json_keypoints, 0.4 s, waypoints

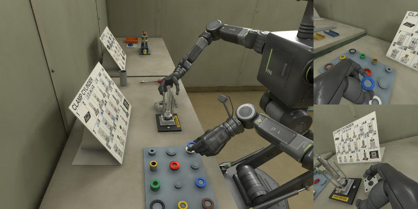R 511 -185 83, 0 85 -53, 100 0 0, 60, tips 15 9 124, 24 84 125, 6 84 125, -10 40 66, -22 39 59. L 480 221 77, 51 -42 -75, -64 -77 0, 22, tips 15 -20 125, 15 -71 126, 7 -43 70, -10 -41 62, -21 -39 57. Base. Camera 678 780 614, -8 -85 -53, -100 8 2
{"right": {"points": [510.9, -287.0, 147.2, 471.2, -185.3, 83.3, 550.8, -185.4, 83.4], "thumb": [15.0, 9.3, 124.4], "index": [23.8, 84.1, 125.4], "middle": [6.4, 83.8, 125.1], "ring": [-9.6, 40.3, 65.8], "little": [-21.6, 38.7, 59.4]}, "left": {"points": [418.6, 271.9, 166.6, 466.8, 205.1, 77.0, 493.5, 237.2, 77.1], "thumb": [15.3, -20.2, 124.5], "index": [15.2, -71.0, 125.6], "middle": [6.7, -43.1, 70.2], "ring": [-9.6, -40.5, 62.4], "little": [-21.2, -39.2, 56.6]}, "base": [0.0, 0.0, 0.000]}

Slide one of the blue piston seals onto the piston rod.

{"right": {"points": [511.3, -287.4, 146.7, 471.6, -185.7, 82.9, 551.2, -185.8, 82.9], "thumb": [15.1, 8.5, 124.4], "index": [23.8, 83.3, 125.4], "middle": [6.5, 83.1, 125.1], "ring": [-9.7, 41.1, 65.3], "little": [-21.4, 38.7, 59.5]}, "left": {"points": [448.4, 213.2, 227.9, 487.2, 141.8, 138.5, 508.9, 159.0, 138.5], "thumb": [15.3, -22.8, 123.7], "index": [15.7, -67.3, 125.2], "middle": [6.7, -44.1, 69.0], "ring": [-9.7, -40.6, 61.9], "little": [-21.2, -39.8, 55.5]}}
